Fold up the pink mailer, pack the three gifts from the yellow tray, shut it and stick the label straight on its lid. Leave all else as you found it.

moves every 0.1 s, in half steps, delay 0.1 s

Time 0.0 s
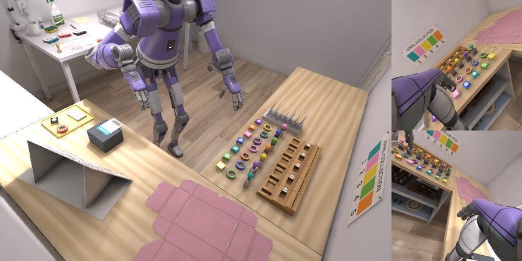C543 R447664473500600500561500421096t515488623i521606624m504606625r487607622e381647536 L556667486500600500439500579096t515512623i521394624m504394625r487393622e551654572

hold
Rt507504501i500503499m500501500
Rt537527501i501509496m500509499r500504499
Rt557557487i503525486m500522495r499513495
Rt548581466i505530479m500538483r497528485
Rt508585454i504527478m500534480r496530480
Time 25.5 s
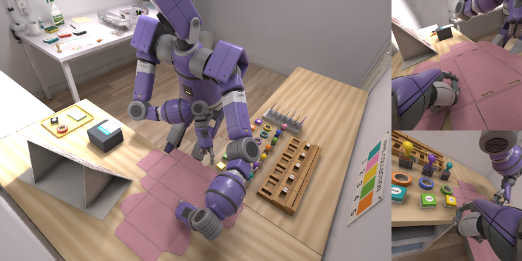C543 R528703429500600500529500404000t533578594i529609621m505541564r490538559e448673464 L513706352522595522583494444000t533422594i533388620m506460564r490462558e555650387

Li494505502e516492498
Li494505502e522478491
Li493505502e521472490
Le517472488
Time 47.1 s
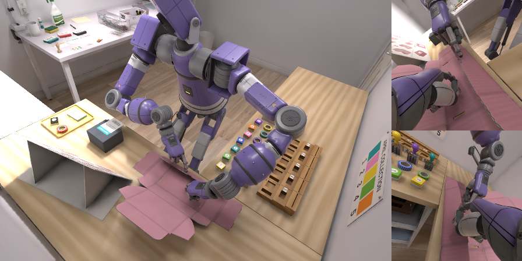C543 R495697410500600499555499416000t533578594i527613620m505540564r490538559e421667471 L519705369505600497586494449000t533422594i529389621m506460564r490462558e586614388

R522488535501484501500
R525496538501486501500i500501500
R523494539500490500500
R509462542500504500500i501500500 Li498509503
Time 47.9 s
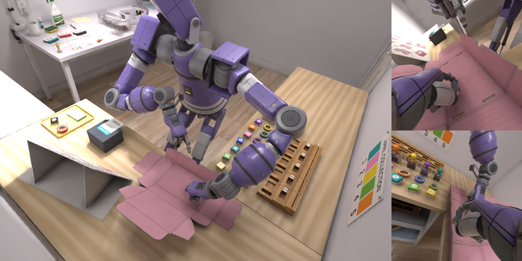C543 R491681424500600499551499414000t533578594i528611621m505540564r490538559e417665473 L519705369505600497586494449000t533422594i529389621m506460564r490462558e586614388

R410498475501528501500 Li499508502
R412506471500526500500 Li498509503
R416512469500526500500
R419514463500526500500
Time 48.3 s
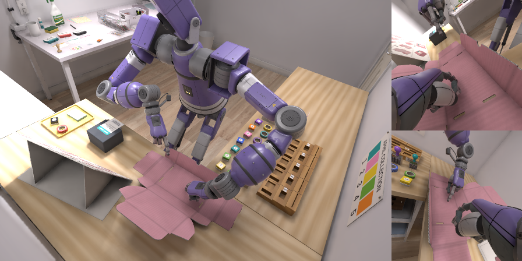C543 R475682419500600500535500406000t533578594i528610621m505540564r490538559e409662480 L519705369505600497586494449000t533422594i529389621m506460564r490462558e586614388

R424516458500524500500
R454510470500516500500
Li498510503
Li498510504
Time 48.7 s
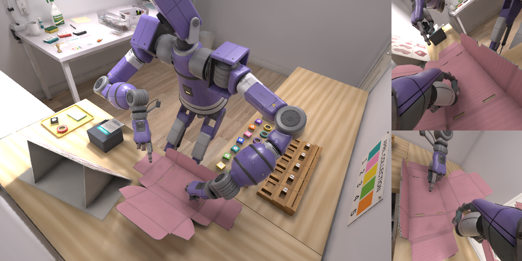C543 R462684413500600500521500402000t533578594i528610621m505540564r490538559e405660486 L519705369505600497586494449000t533422594i529389621m506460564r490462558e586614388

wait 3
R500502497
hold
R500502497 Li499510503
hold
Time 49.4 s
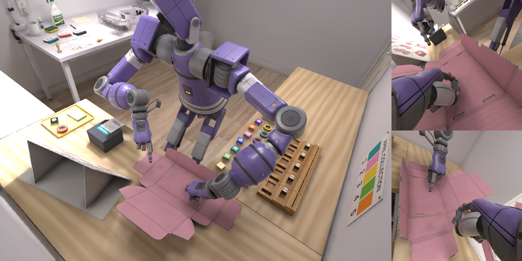C543 R462684413500600500521500402000t533578594i528610621m505540564r490538559e405660486 L519705369505600497586494449000t533422594i529390621m506460564r490462558e586614388

hold
R478506465503512500500 Li498511503
R456514433504524501500
R449528423504526501500
R456544433504522501500e511500474
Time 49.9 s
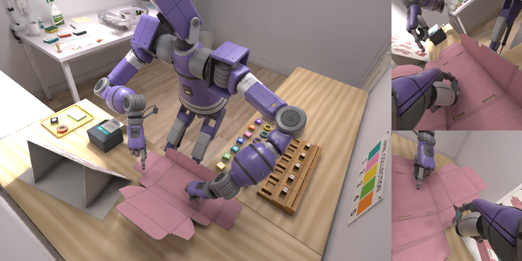C543 R456686404500600502510502400000t533578594i528610621m505540564r490538559e406660482 L519705369505600497586494449000t533422594i529390621m506460564r490462558e586614388

R474570461503514500500
R490586490499506501500
R506556520486500500500
R512514534476498499500
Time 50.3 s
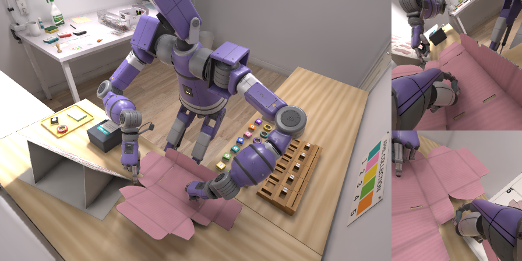C543 R452701398499600502501502400000t533578594i528610621m505540564r490538559e409663481 L519705369505600497586494449000t533422594i529390621m506460564r490462558e586614388

R512484534482488499500
R513472527494476500500 Li498511504
R522474518500470500500i501498500
R530478509500468500500
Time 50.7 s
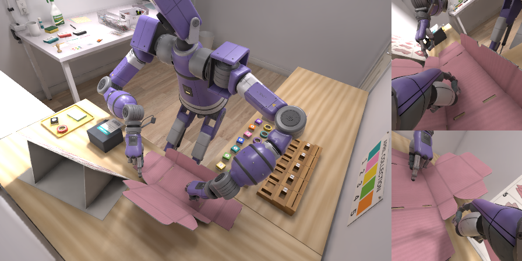C543 R455696404501600491516491402000t533578594i527611621m505540564r490538559e405663491 L519705369505600497586494449000t533422594i529390621m506460564r490462558e586614388

R535486498501468499500i502498501
R539494485501470499500
R538500472501470499500i502498501e501486456
R535504467500470500500i502499500
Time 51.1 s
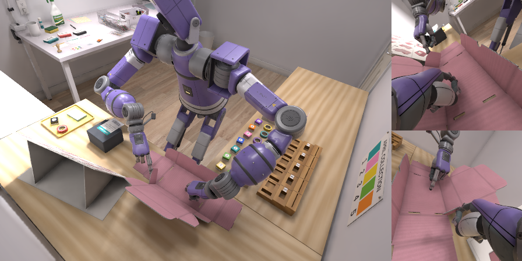C543 R463694403503600492535491407000t533578594i528609622m505540564r490538559e405661487 L519705369505600497586494449000t533422594i529390621m506460564r490462558e586614388

R529510464500478500500
R529514464
R531518468500506500500i501502499
R531524474500520500500i500503499
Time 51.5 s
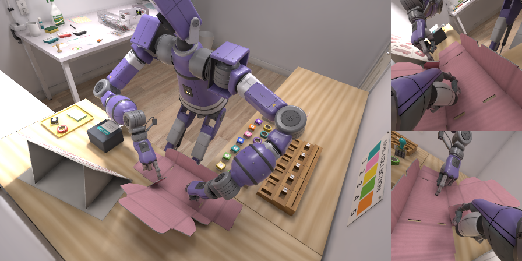C543 R470696396504600492546492412000t533578594i530607622m505540564r490538559e407660478 L519705369505600497586494449000t533422594i529390621m506460564r490462558e586614388

R525528477500522500500 Li498512503
R515526481500516500500
R508520486500510500500i500502499
R503510491
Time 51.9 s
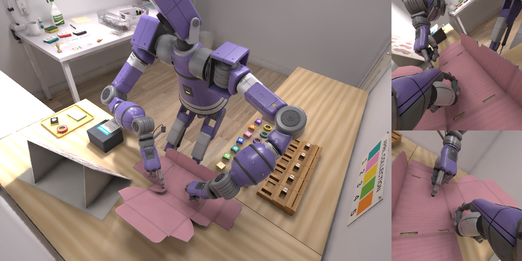C543 R475702391503600492533492406000t533578594i530610621m505540564r490538559e416666474 L519705369505600497586494449000t533422594i529390621m506460564r490462558e586614388

R492488509500494500500i499501499
R481468526500482500500 Li498512504
R464466532500474500500i499500500
R453476532500470500500i499499501
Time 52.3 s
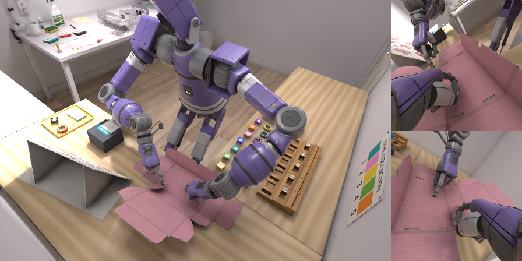C543 R470697396503600492544491411000t533578594i529611620m505540564r490538559e409661477 L519705369505600497586494449000t533422594i529390621m506460564r490462558e586614388

R443492528503468500500i500499501
R440502528503470500500
R453498549501478499500e454462548
R475490573501486501500e460470562
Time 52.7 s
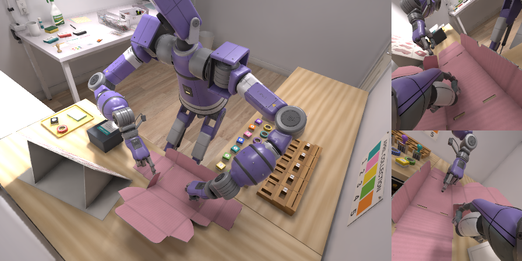C543 R460696402505600493560492421000t533578594i529610621m505540564r490538559e401655483 L519705369505600497586494449000t533422594i529390621m506460564r490462558e586614388

R493486585501492501500e472478564
R507486585503492500500
R524484579503492500500
R538484573504492501500
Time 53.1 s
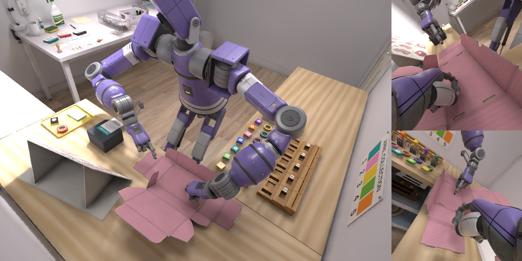C543 R460692423505600494567493426000t533578594i529610621m505540564r490538559e393649499 L519705369505600497586494449000t533422594i529390621m506460564r490462558e586614388

R543488553504492501500 Li498512504
R543496539501492501500
R542524537501492501500
R535546536503492500500
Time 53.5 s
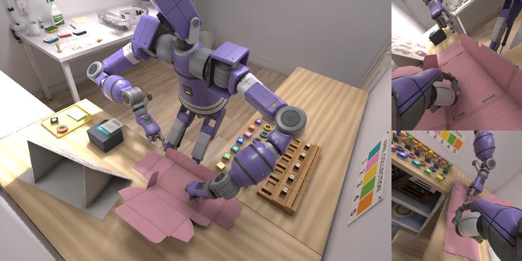C543 R468691433504600495571494429000t533578594i529610621m505540564r490538559e394651501 L519705369505600497586494449000t533422594i529390621m506460564r490462558e586614388

R522536524
hold
R500504497501500501500
hold
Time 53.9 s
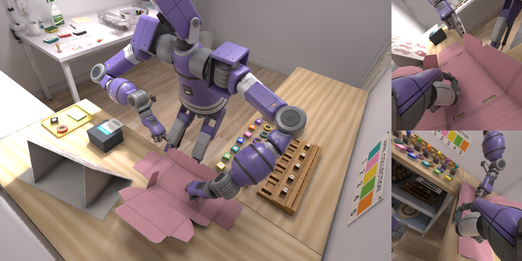C543 R472697438504600496573494432000t533578594i530610621m505540564r490538559e396654504 L519705369505600497586494449000t533422594i529390622m506460564r490462558e586614388

R499502496i498500500
R499504496
R504514501
R507522504i498501500
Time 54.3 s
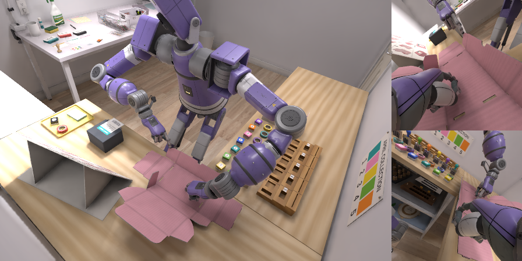C543 R473697438504600496573495432000t533578594i529609622m505540564r490538559e396654504 L519705369505600497586494449000t533422594i529390622m506460564r490462558e586614388

R493516485
R477508461
R473500444i501500500
R480498434i501499500
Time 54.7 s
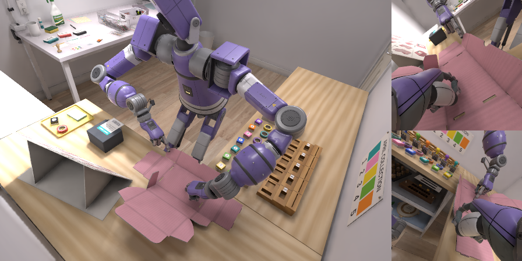C543 R470700431504600497573495432000t533578594i528611621m505540564r490538559e397654500 L519705369505600497586494449000t533422594i529390622m506460564r490462558e586614388

R496498432
R511500433
R527502440e523510439
R536506448
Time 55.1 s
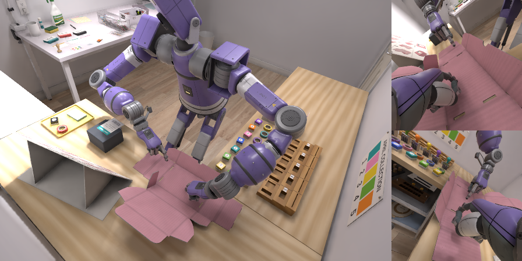C543 R471699419504600497573495432000t533578594i528609621m505540564r490538559e399656491 L519705369505600497586494449000t533422594i529390622m506460564r490462558e586614388

R543510464
R548514476
R545514488 Li498512503
R541512498
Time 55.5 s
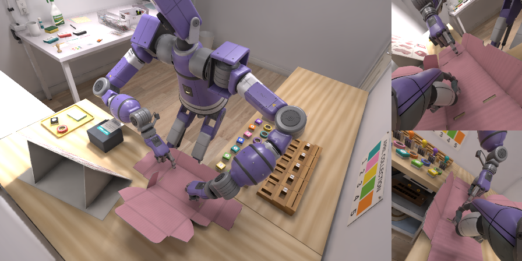C543 R480702412503600497573495432000t533578594i528609621m505540564r490538559e406659481 L519705369505600497586494449000t533422594i529390621m506460564r490462558e586614388

R533512506
R527510509
R519506507
hold
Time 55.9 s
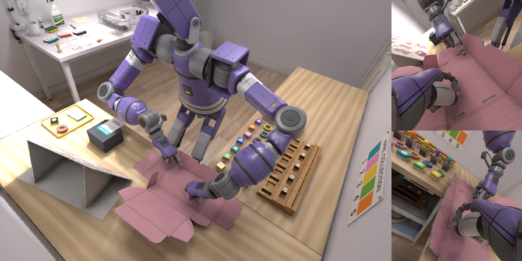C543 R487704414503600497573495432000t533578594i528609621m505540564r490538559e411663479 L519705369505600497586494449000t533422594i529390621m506460564r490462558e586614388

R481496493 Li498513504
R456488485
R443484493
R441484507
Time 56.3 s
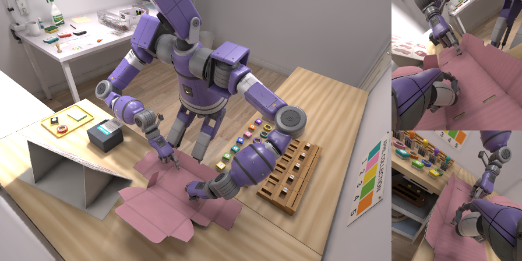C543 R482702412503600496573495432000t533578594i528610621m505540564r490538559e409661480 L519705369505600497586494449000t533422594i529390621m506460564r490462558e586614388

R443488528
R446488542500502500500
R444480538501514501500
R442472525503526500500
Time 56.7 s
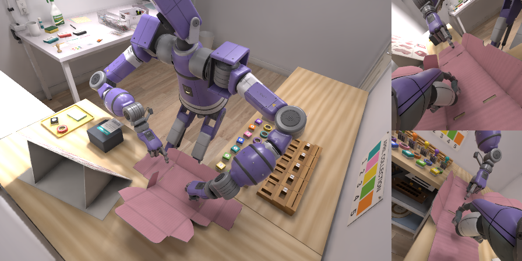C543 R469699419503600496571495430000t533578594i528609621m505540564r490538559e400656489 L519705369505600497586494449000t533422594i529390621m506460564r490462558e586614388

R441476521504530501500
R437482528503530503500e474470556 Li498512504
R438490535503532503500
R443496536503532500500
